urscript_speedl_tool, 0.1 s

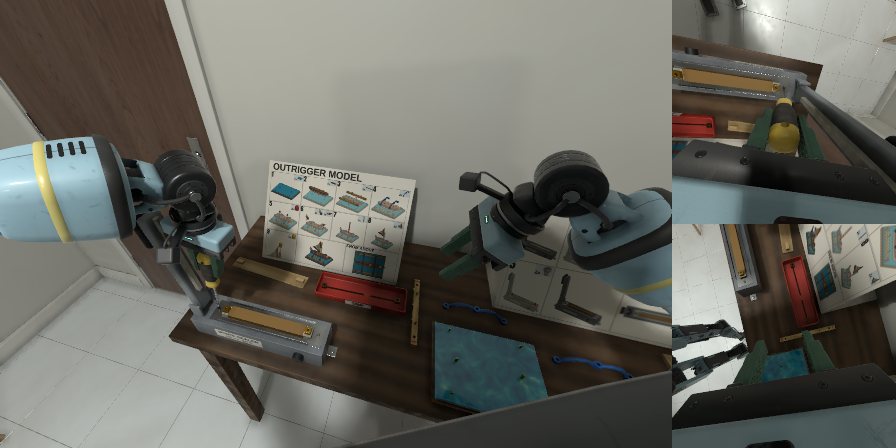R 204 371 326, -44 88 15, 30 -1 95, 50. L -255 418 351, -15 99 4, -94 -16 31, 33. Base. Head -10 41. Camera 642, 0 66 76, 100 0 0

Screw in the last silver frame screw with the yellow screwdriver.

speedl(in_tool([0.000, 0.000, 0.000, 0.00, 0.00, 0.00]), a=5) # right
rq_move(115) # right
speedl(in_tool([0.000, 0.000, 0.000, -0.01, 0.03, -0.03]), a=5) # left
rq_move(255) # left
set_base([0.000, 0.000, 0.00])
set_head([0.00, 0.00])
